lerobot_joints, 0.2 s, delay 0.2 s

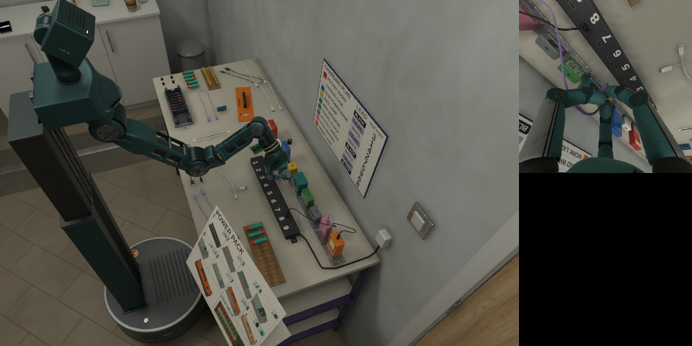R joints 8 39 88 -32 -93 -129, 616 -133 172, 18 1 -98, -38 92 -6, 2, tips 0 -9 137, 8 5 154, -8 4 137. Torso joints 715. Base. Camera 204 -963 1298, 23 59 -77, 94 -35 1
{"j1.pos": 8.5, "j2.pos": 38.9, "j3.pos": 87.9, "j4.pos": -31.7, "j5.pos": -93.2, "j6.pos": -129.2, "grip.pos": 1, "thumb_x.pos": 0.0, "thumb_y.pos": -8.7, "thumb_z.pos": 136.9, "index_x.pos": 8.5, "index_y.pos": 4.9, "index_z.pos": 154.1, "middle_x.pos": -7.6, "middle_y.pos": 4.4, "middle_z.pos": 137.5, "t1.pos": 714.7, "forward.pos": 0.0, "left.pos": 0.0, "turn_left.pos": 0.0}

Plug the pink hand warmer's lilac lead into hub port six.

{"j1.pos": 11.1, "j2.pos": 31.7, "j3.pos": 84.0, "j4.pos": -26.6, "j5.pos": -78.2, "j6.pos": -129.8, "grip.pos": 0, "thumb_x.pos": 0.0, "thumb_y.pos": 3.3, "thumb_z.pos": 126.8, "index_x.pos": 3.3, "index_y.pos": 1.9, "index_z.pos": 151.7, "middle_x.pos": 8.2, "middle_y.pos": -4.5, "middle_z.pos": 122.4, "t1.pos": 714.8, "forward.pos": 0.0, "left.pos": 0.0, "turn_left.pos": 0.0}
